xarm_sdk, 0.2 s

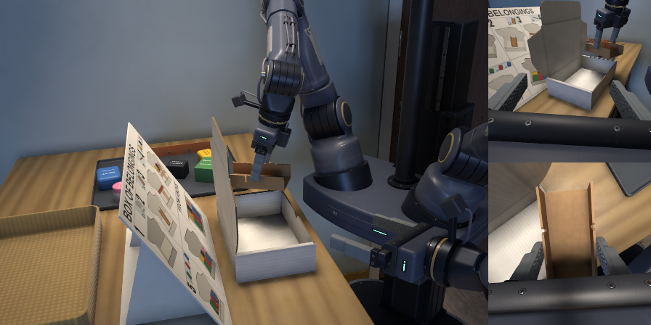R 383 -141 132, 10 -25 -96, -87 -50 4, 67. L 509 220 173, 3 -100 -7, -99 -2 -13, 110. Base. Camera 1075 589 586, -61 -69 -40, -74 67 -4
right.set_servo_cartesian([382.9, -141.1, 132.4, 177.5, -15.6, -59.5])
right.set_gripper_position(521)
left.set_servo_cartesian([508.9, 220.4, 172.6, -118.7, -81.7, -149.9])
left.set_gripper_position(850)
base.move(0.0, 0.0, 0.0)

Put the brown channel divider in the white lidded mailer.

right.set_servo_cartesian([416.5, -94.2, 127.3, 179.5, -16.6, -45.2])
right.set_gripper_position(512)
left.set_servo_cartesian([509.1, 220.7, 172.4, -118.6, -81.7, -150.0])
base.move(0.1, -0.1, 0.0)
